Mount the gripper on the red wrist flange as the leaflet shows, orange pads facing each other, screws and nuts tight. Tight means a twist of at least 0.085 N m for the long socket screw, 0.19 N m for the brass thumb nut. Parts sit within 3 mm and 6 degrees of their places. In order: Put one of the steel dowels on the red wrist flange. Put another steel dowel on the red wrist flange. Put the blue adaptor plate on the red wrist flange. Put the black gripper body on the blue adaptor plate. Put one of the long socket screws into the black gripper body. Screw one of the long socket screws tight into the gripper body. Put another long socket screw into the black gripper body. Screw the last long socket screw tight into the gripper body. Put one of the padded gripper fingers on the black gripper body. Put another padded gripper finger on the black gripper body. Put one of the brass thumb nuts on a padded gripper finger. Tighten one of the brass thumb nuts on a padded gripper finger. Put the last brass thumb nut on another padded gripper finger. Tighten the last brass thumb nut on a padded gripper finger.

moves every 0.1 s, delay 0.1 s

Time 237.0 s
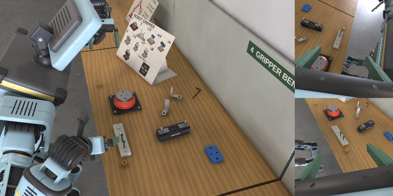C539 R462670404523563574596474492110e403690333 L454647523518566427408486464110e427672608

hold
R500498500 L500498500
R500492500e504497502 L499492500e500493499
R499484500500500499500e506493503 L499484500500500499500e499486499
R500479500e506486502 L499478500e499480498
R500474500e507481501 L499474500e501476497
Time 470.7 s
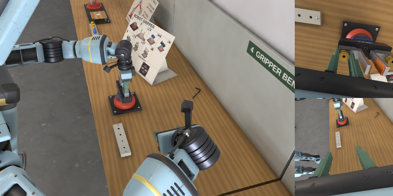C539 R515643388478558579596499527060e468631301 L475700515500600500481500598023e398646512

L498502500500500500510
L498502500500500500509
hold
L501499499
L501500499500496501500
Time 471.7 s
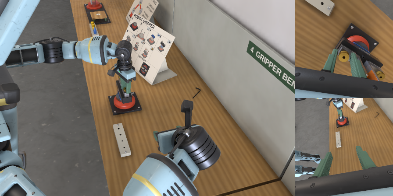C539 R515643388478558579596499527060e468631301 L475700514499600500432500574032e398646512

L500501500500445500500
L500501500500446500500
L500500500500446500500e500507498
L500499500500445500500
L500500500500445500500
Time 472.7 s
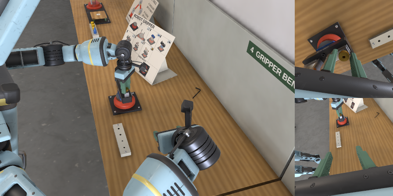C539 R515643388478558579596499527060e468631301 L475700515500600500469500405032e398650511

L500500500500446500500
L501500500500446500500e501506495
L500500500500446500500
L500500500500446500500
L500500500500446500500
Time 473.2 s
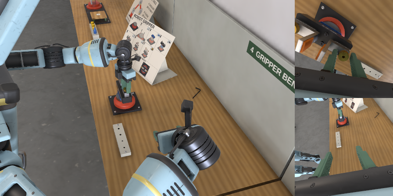C539 R515643388478558579596499527060e468631301 L475700514500600500566500425032e398653509

L500500500500445500500
L500500500500445500500
L500500500500445501500
L501500500500446500500
L500500500500446500500e502507494
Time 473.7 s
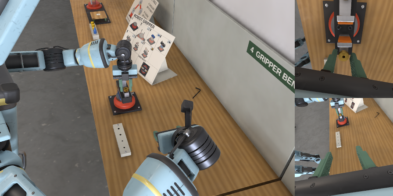C539 R515643388478558579596499527060e468631301 L475700514500600500598500520032e399655508

L500500501500445500500
L500500500500446500500
L500500500500450500500
L500500500500469500500
L500500500500489500500
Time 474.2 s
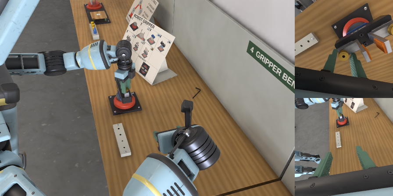C539 R515643388478558579596499527060e468631301 L475700514500600500536500593032e399658505

hold
L500500500500500500468
hold
hold
hold
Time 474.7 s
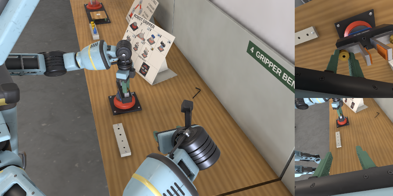C539 R515643388478558579596499527060e468631301 L475700514500600500526500597024e400658505

L500500501500504500500
L500500501500523500500
L500500501500544500500
L500500501500553500500
L500500501500555500500
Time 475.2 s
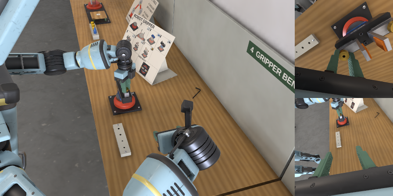C539 R515643388478558579596499527060e468631301 L475700514500600500557500582024e399657506

L500500501501555500500
L501500501501556500500
L501500501500555500500e500498502
L501500501500555500500
L501501501500554500500
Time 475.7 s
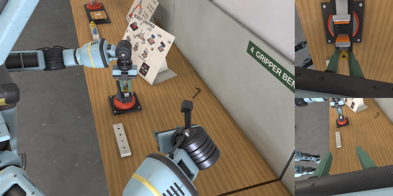C539 R515643388478558579596499527060e468632301 L475700514499600500598501482024e399654508

L501501501500555499500
L501501501500555499500
L501501501500555500500
L501501501500555500500
L501501500500555499500
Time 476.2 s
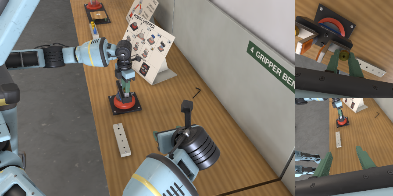C539 R515643388478558579596499527060e468631301 L475700514499600500544500410024e398652510

L501501500500555499500
L501501500500554500500
L501501500500555500500
L501501500500555500500
L501501500500555500500e500500500
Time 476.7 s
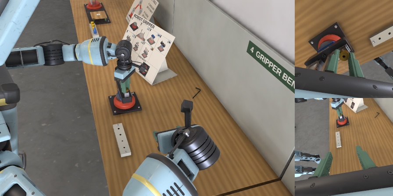C539 R515643388478558579596499527060e468632301 L475700515499600500436500423023e398649511

L501501499500555500500
L501501499500554500500
L501501499499555500500
L500501499499554500500
L500501499500554500500
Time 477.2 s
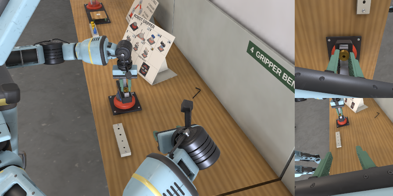C539 R515643388478558579596499527060e468632301 L475700515500600500400500506023e398648512

L500501499500554500500
L500501499500555500500
L500501499500555500500
L500502499500551500500
L500501500500532500500
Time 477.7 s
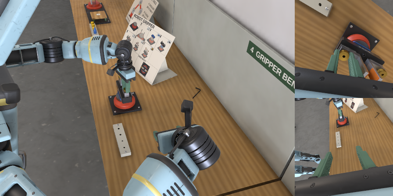C539 R515643388478558579596499527060e468632301 L475700515500600500464500593023e398645513

hold
hold
hold
L499501500500500500510
L499501500500500500509
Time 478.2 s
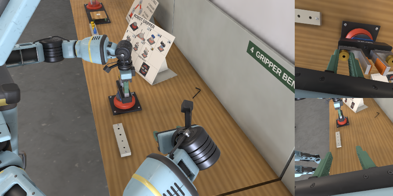C539 R515643388478558579596499527060e468632301 L475700515500600500481500598026e398645513

L500501500
hold
L500500499500488500500
L500500500500466500500
L500500500500450500500
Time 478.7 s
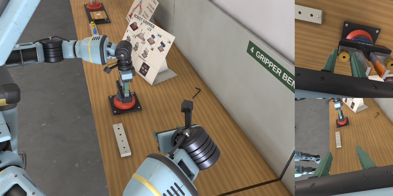C539 R515643388478558579596499527060e468632301 L475700514500600500467500595032e398645513

L500500500500446500500e501505496
L500500500500445500500
L500500500500445500500
L500501500500446500500
L500500501500445500500
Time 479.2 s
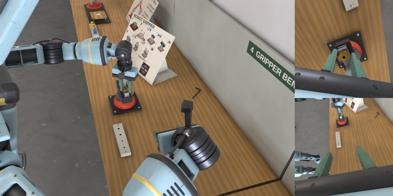C539 R515643388478558579596499527060e468631301 L475700514500600500401500510032e398648511

L500500500500446500500
L500500500500446500500
L500499500500446500500
L500500500500446500500e500507499
L500501500500445500500
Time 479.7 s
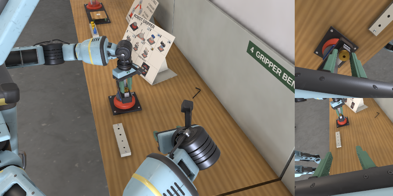C539 R515643388478558579596499527060e468631301 L475700515499600500432500426032e398648511

L500501500500445500500
L501498500501445499500
L500500499500446500500
L500500500500446500500
L500500500500446500500
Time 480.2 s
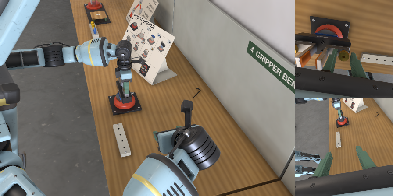C539 R515643388478558579596499527060e468631301 L475700514500600500540500408032e398652510

L500500500500445500500
L500500500500446500500
L500500501500446500500e501506494
L500500500500446500500
L500500500500445500500
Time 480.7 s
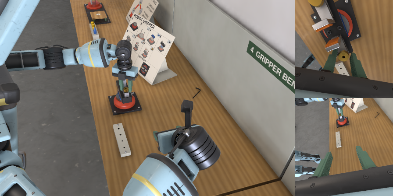C539 R515642388478558579596499527060e468631301 L475700515500600500597500478032e398654509

L500501500500446500500
L500500500500445500500
L500499500500445500500
L500499500500446500500
L500500500500446500500
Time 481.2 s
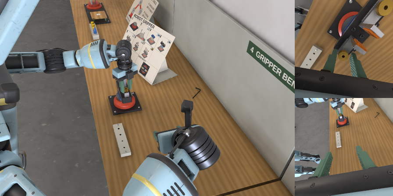C539 R515643388478558579596499527060e468631301 L475700515500600500568500573032e399656506

L500501500500458500500
L500500500500480500500
hold
hold
L500500500500501500468
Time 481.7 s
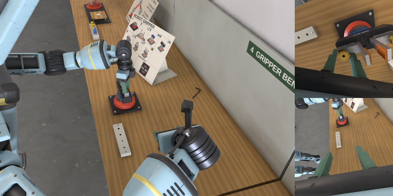C539 R515643388478558579596499527060e468631301 L475700514500600500526500597032e399658505

hold
hold
hold
L500500501500512500500
L500500501500534500500e500499501
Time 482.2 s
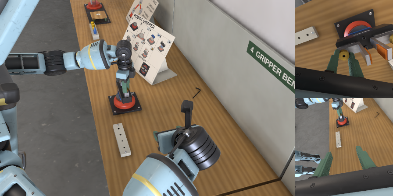C539 R515643388478558579596499527060e468631301 L475700514500600500529500596024e399658505

L500500501500549500500
L500501501500554500500
L500501501500555500500
L500501501500555500500
L501501501501554500500
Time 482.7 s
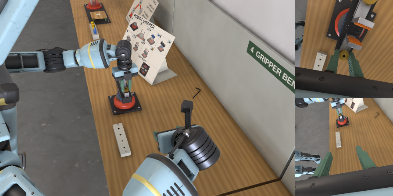C539 R515643388478558579596499527060e468631301 L475700514500600500594500533024e399656507

L501501501501555500500
L501501501500555500500
L501501501500555500500
L501501501500555500500
L501501501500555500500e500499502
